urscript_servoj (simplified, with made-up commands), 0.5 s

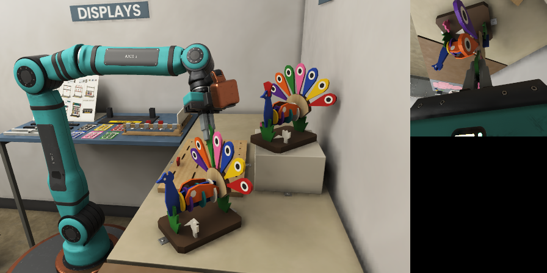R joints 26 -8 99 -29 76 51, 516 -343 1074, -2 -52 -85, 96 24 -17, 6. Camera 332 -1068 1351, 22 91 -35, 97 -24 -4
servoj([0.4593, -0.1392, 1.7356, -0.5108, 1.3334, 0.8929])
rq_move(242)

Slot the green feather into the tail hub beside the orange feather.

servoj([0.6008, -0.1512, 1.7293, -0.2372, 1.2559, 0.6906])
rq_move(255)
